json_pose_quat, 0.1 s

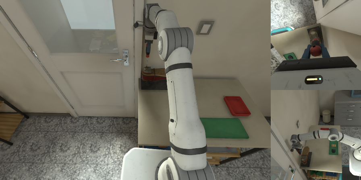R 752 129 347, 4 0 -100, 100 -9 4, 33. Base. Head 5 50. Camera -1 156 820, 64 5 -77, 8 -100 0
{"arm": {"position": [0.752, 0.129, 0.347], "rotation": [0.013, 0.738, 0.675, 0.014], "gripper": 0.033}, "base": [0.000, 0.000, 0.000], "head": [0.081, 0.880]}

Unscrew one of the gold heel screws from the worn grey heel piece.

{"arm": {"position": [0.753, 0.129, 0.343], "rotation": [0.016, 0.543, 0.839, 0.011], "gripper": 0.024}, "head": [0.082, 0.877]}
